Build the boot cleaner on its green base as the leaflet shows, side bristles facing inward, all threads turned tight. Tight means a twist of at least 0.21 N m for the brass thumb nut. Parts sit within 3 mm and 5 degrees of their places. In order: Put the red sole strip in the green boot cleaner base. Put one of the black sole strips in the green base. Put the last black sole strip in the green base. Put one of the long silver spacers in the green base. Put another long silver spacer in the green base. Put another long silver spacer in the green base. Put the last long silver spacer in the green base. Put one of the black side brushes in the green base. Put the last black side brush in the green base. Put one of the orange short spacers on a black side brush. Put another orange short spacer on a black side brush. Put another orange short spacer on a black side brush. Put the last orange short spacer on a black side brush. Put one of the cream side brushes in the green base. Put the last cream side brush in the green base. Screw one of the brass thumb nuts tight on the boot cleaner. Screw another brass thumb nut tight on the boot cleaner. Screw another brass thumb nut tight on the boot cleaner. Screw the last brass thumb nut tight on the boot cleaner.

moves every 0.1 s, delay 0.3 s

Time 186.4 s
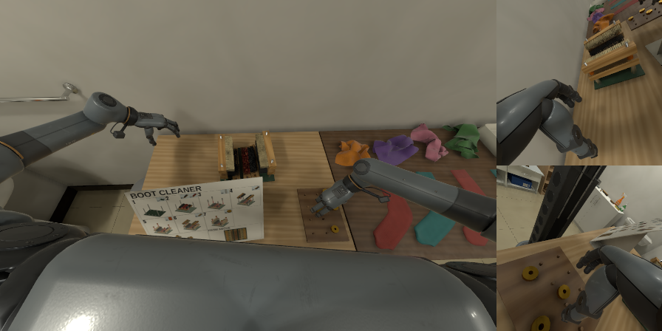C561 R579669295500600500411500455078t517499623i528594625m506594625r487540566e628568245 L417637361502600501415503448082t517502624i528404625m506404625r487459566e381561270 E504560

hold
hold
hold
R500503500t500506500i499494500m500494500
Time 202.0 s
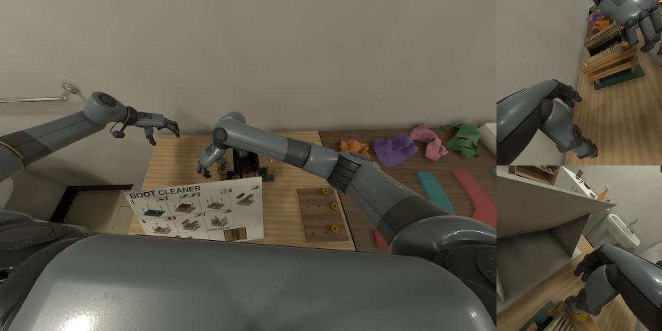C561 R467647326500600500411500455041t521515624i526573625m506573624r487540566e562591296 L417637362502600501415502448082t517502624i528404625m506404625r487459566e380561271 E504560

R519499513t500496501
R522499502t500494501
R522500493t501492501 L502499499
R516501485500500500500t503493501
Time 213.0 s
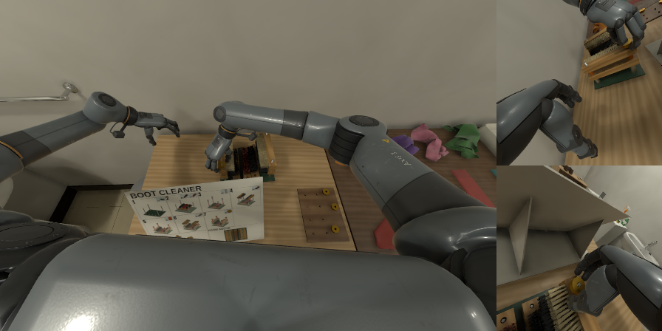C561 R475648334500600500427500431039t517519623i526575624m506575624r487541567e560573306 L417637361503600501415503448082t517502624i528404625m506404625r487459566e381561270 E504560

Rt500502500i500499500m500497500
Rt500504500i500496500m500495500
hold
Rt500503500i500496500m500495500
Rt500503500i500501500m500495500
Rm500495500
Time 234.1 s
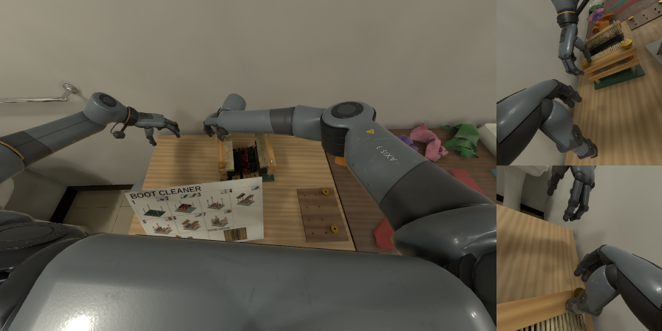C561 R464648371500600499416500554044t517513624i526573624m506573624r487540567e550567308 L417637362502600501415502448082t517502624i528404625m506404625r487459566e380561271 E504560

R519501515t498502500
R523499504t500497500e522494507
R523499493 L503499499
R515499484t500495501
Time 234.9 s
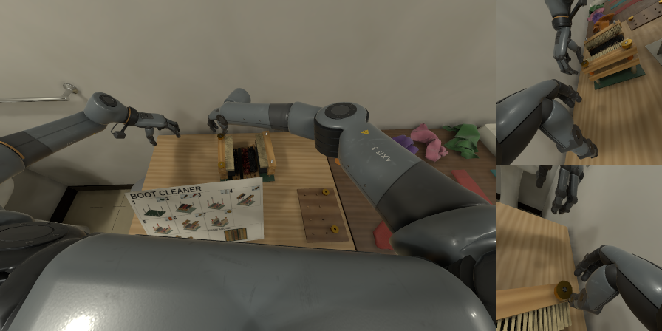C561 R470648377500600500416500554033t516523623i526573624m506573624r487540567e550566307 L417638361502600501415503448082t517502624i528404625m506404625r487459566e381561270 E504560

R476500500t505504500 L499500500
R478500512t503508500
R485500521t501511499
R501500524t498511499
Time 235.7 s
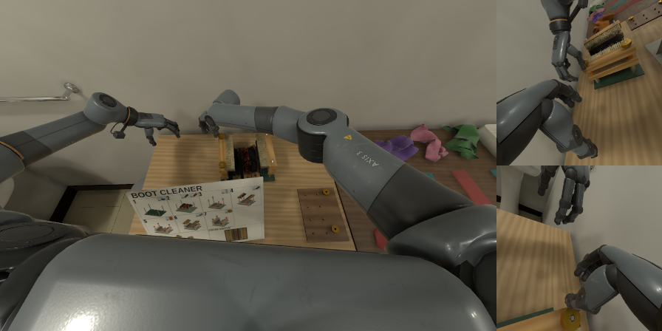C561 R461648378500600499416500554035t520521623i526573624m506573624r487540567e539568305 L417638361503600501415503448082t517502624i528404625m506404625r487459566e382561270 E504560

R511500481500501500500t500493501
R498500479t501495501 L499499499
R488500480t502496501
R481500488
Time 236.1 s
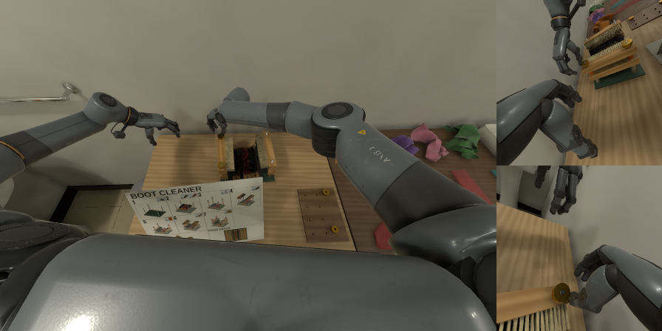C561 R469648378500600500416500554032t516524623i526573624m506573624r487540567e548566307 L417638361502600501415503448082t517502624i528404625m506404625r487459566e381561270 E504560

R478500495t503502500
R486499494t503506500
R499499490t503510499 L498501500
R515500498t501507499
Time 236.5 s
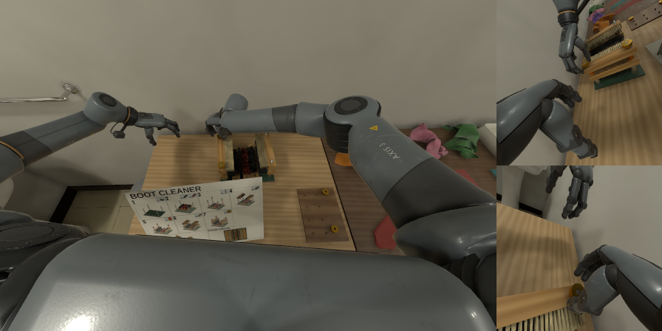C561 R467648371500600500416500555042t515514624i526573624m506573624r487540567e552564308 L417637362502600501415503448082t517502624i528404625m506404625r487459566e381561270 E504560

R525500507t499502500e516495502 L502499500
R520500508e510495501 L503499500
hold
hold
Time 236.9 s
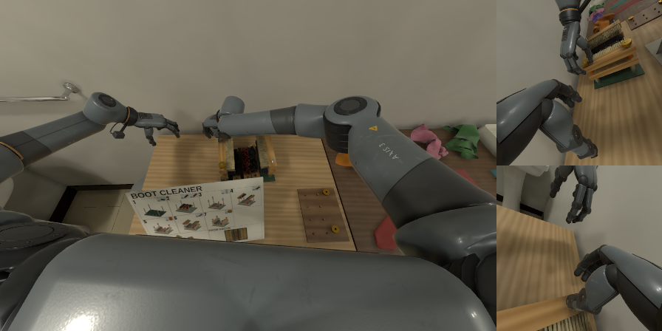C561 R467648369500600500416500555036t518520623i526573624m506573624r487540567e554564308 L417638361503600501415503448082t517502624i528404625m506404625r487459566e381561270 E504560

hold
hold
R501499500
hold
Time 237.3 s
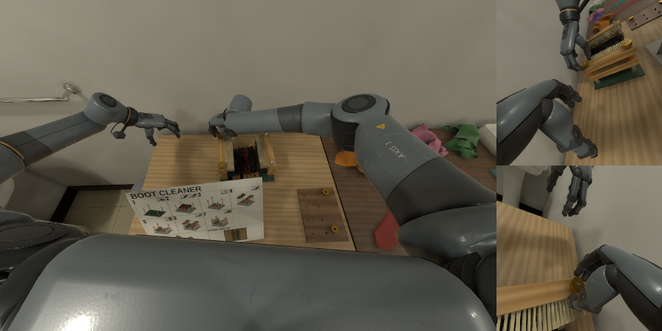C561 R471648371500600500416500555036t517520624i526573624m506573624r487540567e556563309 L417638361502600501415503448082t517502624i528404625m506404625r487459566e381562270 E504560

R501498500
hold
hold
hold
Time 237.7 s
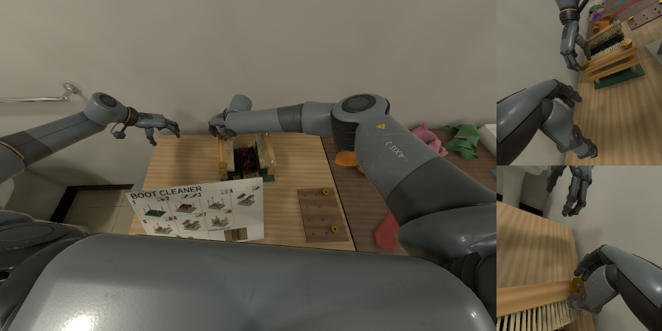C561 R471648371500600500416500555036t517520624i526573624m506573624r487540567e556563309 L417638361502600501415503448082t517502624i528404625m506404625r487459566e381562270 E504560

R501500500
Rt500506500i500496500m500495500
hold
Rt500506500i500496500m500495500
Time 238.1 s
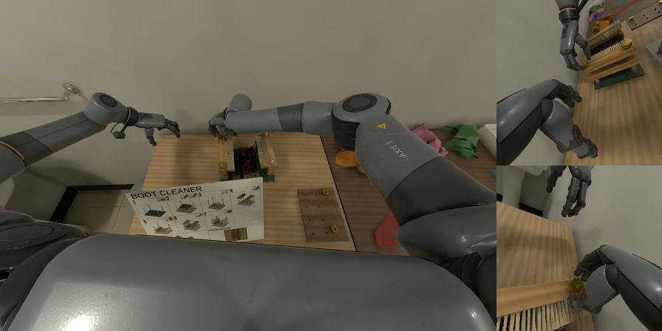C561 R471648371500600500416500555036t517520624i526573624m506573624r487540567e557563309 L417638361503600501415503448082t517502624i528404625m506404625r487459566e381561270 E504560

Rt500505500i500496500m500495500
Rt500500499i500496500m500495500
Ri500496500m500495500
Rt500502499i500499500m500499500
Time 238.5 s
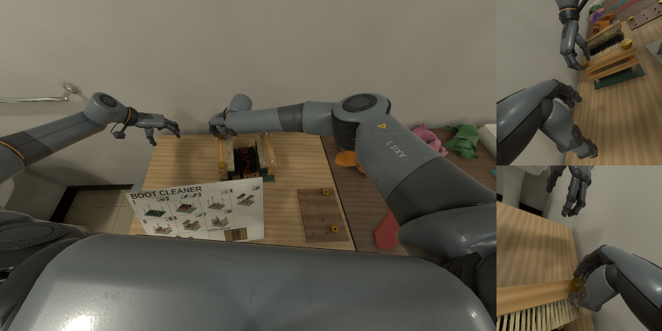C561 R471648371500600500416500555027t517525624i526569624m506568624r487540567e557563309 L417638361502600501415503448082t517502624i528404625m506404625r487459566e381561270 E504560

Rt501516497i500495499m500495498r500500499
Rt503529491i499489496m500489495r500500497
Rt505538484i499483494m500484492
R500500500500503500500i499482493r500500497
R499501500500509500500i498481494m500483492r500500497
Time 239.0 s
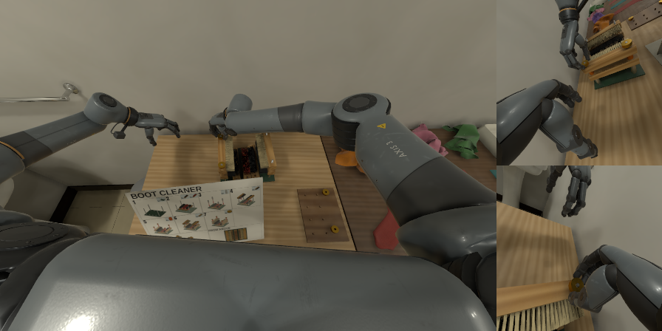C561 R471648371500600500416500555022t516526623i525566625m506564625r487540567e557563309 L417638361503600501415503448082t517502624i528404625m506404625r487459566e381561270 E504560

R499502500500516500500r500500497
R499502500500521500500r500500497
R499502500500526500500
R499502500500532500500r500501497
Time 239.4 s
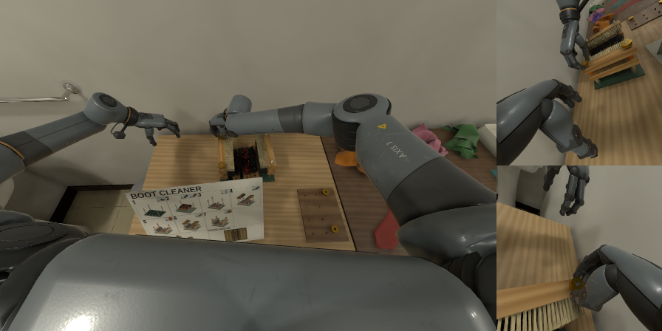C561 R471648371500600500420500560019t515530623i525566624m506564624r487540563e557563309 L417638361502600501415503448082t517502624i528404625m506404625r487459566e381561270 E504560

R499502501500533500500e490514496
R499502501500528500500
R499502501500523500500t509536484r500501498
R499502501500522500500
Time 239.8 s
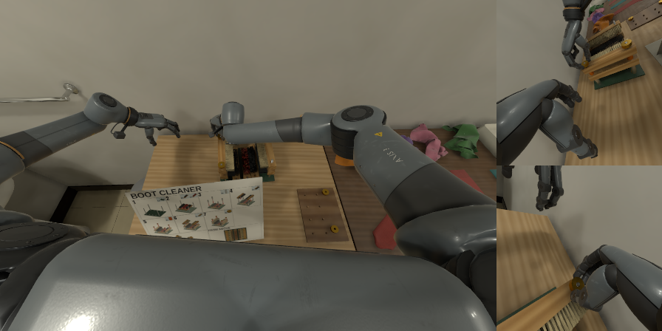C561 R471648371500600499447500585019t514529623i525566624m506564624r487541559e557569307 L417638361502600501415503448082t517502624i528404625m506404625r487459566e381562270 E504560

R500502501500522500500
R500502501500522499500
R499502501500522499500e479503495
R499502501500522499500t511536484r500501500
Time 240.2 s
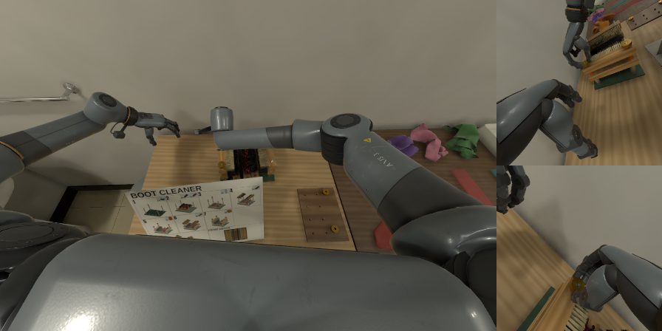C561 R471648371500600500481500598019t513529623i525565624m506564624r487542557e552573306 L417637362502600501415503448082t517502624i528404625m506404625r487459566e381561271 E504560

R500502501500519500500
R500502501500514500500
R500502501500510500500
R500502501500508500500t513537484e489497499
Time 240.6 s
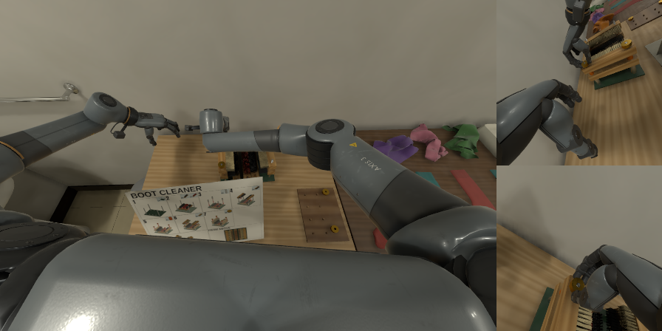C561 R471648371500600500512500599019t512529623i525565624m506564624r486542556e545575304 L417637362502600501415503448082t517502624i528404625m506404625r487459566e381561271 E504560

R500502501499508500500
R500502501499508500500e489496499
R499502501500508500500
R500501501500499500500
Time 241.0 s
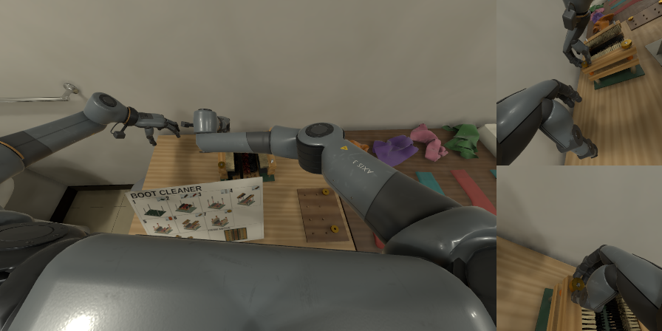C561 R471648371500600500527500596019t513529623i525565624m506564624r486543556e540575303 L417638362502600501415503448082t517502624i528404625m506404625r487459566e381561271 E504560

hold
R500501501
Rt513537483
hold
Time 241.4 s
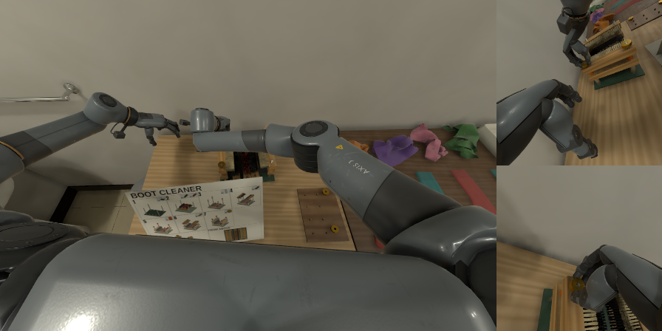C561 R471648371500600500532500595019t514529623i525565624m506564624r486543556e538574303 L417637362502600501415503448082t517502624i528404625m506404625r487459566e381561271 E504560

Rt510530488i499486495m500486494
R499500501t504512497i499494498m500495498
Rt499500500i500501500m500501500
Rt500499500i500501500m500501500
R500499500t501499500i500502500m500502500
R500496500t501499500i500502500m500502500
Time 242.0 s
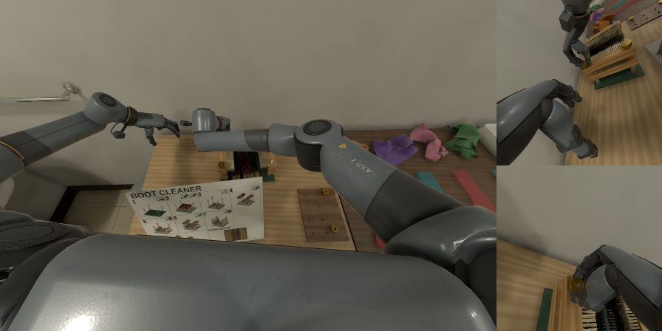C561 R471648371499600500531500595021t514528623i525565624m506564624r486543556e539574303 L417637361502600501415503448082t517502624i528404625m506404625r487459566e381561270 E504560

R500491500t502495500i500505500m500505500r500499501
R500484500t502490500i501510500m500510500r500499505
R500479500t502489500i501510500m500510500r500497506
R500481500t502493500r500498507
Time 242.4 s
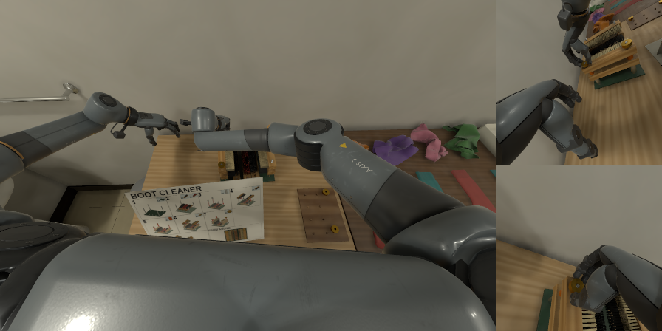C561 R471646371499600500531501595026t514525624i525568625m506567624r486543556e539573303 L417638361503600501415503448082t517502624i528404625m506404625r487459566e381561270 E504560

R501487500t501498500r500499505
R500494500r500500504
R500498500
hold
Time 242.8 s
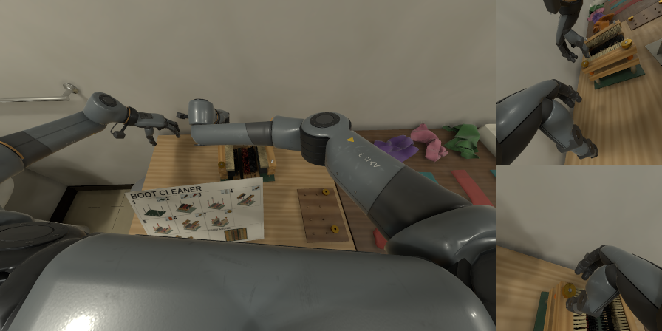C561 R471639371499600500531500595046t516515624i526578625m506577624r487540563e541570305 L417638361503600501415503448082t517502624i528404625m506404625r487459566e381561270 E504560

hold
hold
hold
R500501499
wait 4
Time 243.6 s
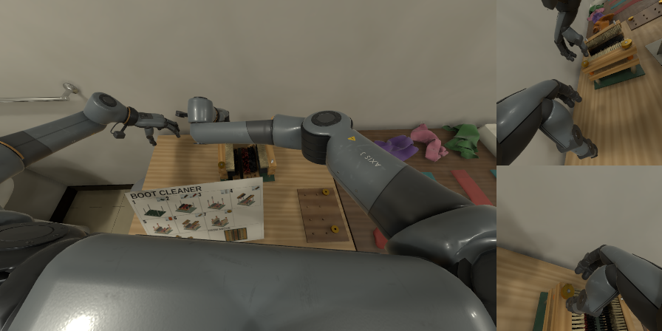C561 R471638371500600500531500595046t517515624i526578625m506578624r487540566e542570305 L417638361502600501415503448082t517502624i528404625m506404625r487459566e381561270 E504560

R499498497498498500500
R498493493496495500500e505506499
R499486489494492500500e509511499
R502479488493490500500e515514497
R508470491493488500500e518516496
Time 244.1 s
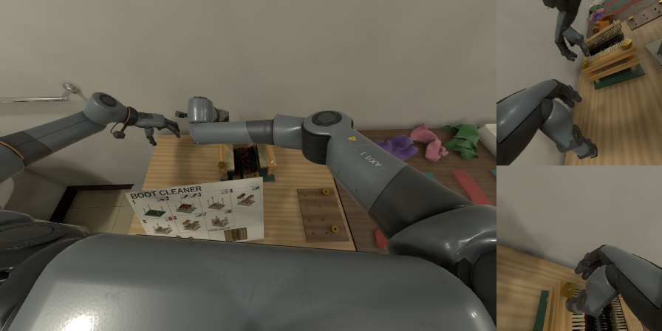C561 R470637370500600498529502596046t517515624i526578625m506578624r487540566e542570305 L417638361503600501415503448082t517502624i528404625m506404625r487459566e381561270 E504560

R516463496494487501500e521517495
R525459501496488501500e523517494
R534459505498490500500e522517493
R539462507499492500500e520515493
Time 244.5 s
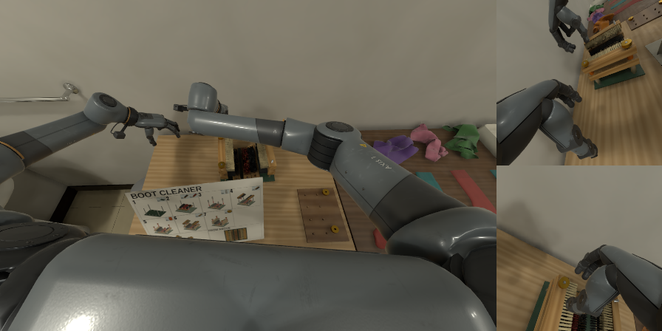C561 R472627366501599488514512598046t517515624i526578625m506578624r487540566e548575304 L417638361503600501415503448082t517502624i528404625m506404625r487459566e381561270 E504560

R537469506500494499500e516512493
R530478505501496499500e511508495
R517488503e506504497
R507496501e502501499
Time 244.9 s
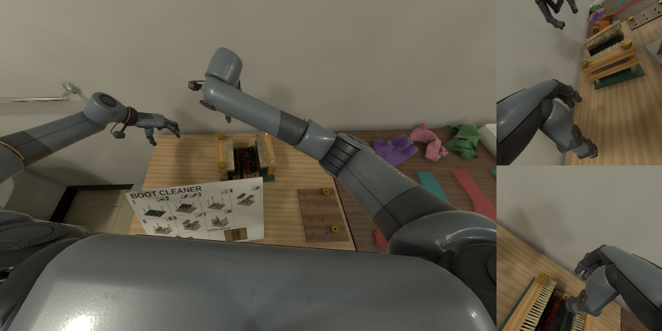C561 R487609368501599486500514599046t517515624i526578625m506578624r487540566e558582301 L417638361503600501415503448082t517502624i528404625m506404625r487459566e381561270 E504560

hold
hold
hold
R505499497t500497500i500503500m500504500
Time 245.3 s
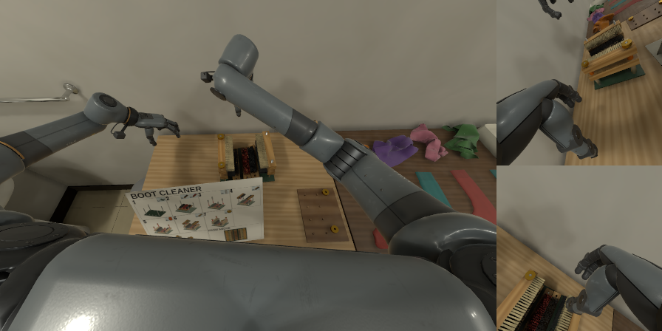C561 R493605369502599487497513599046t517515624i526578625m506578624r487540566e561585299 L417638361502600501415503448082t517502624i528404625m506404625r487459566e381562270 E504560

R512499493500499500500t500494500i501506500m500507500
R524507487501498500500t500494500
R534516482501498500500
R540524479501498500500
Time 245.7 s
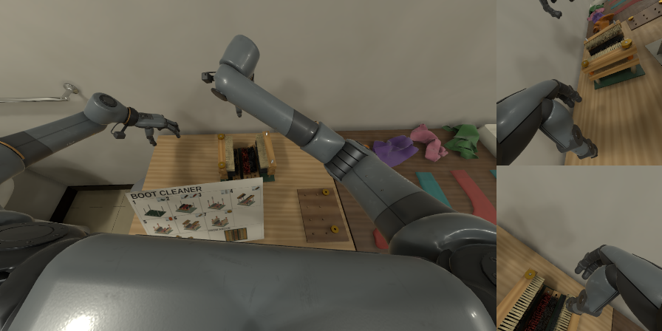C561 R495605368503599487497513599049t517514624i527580625m506580625r487540566e562585299 L417638361503600501415503448082t517502624i528404625m506404625r487459566e381562270 E504560

R542527478501498500500
R542528478502498500500
R541528478501498500500
R541528477501498500500e539510461
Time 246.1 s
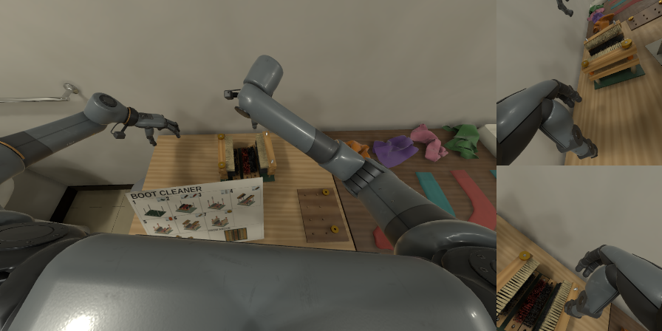C561 R509613360503599489494511599058t517509624i527584625m506584624r487540566e574593291 L417638361503600501415503448082t517502624i528404625m506404625r487459566e381562270 E504560

R541528477501498501500
R542529477501497501500
R542529478501497500500
R542529478502498500500
